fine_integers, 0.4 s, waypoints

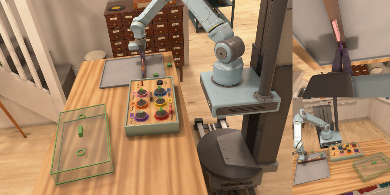R 505 -290 59, 0 1 -100, 100 1 0, 4. Base. Camera 433 1175 760, 5 -82 -57, -99 2 -11
50463,-29033,5850,-22083,-22244,-8,363,0,0,0

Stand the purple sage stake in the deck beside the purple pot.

50703,-26687,13101,-22103,-22252,-15,0,4,8,0
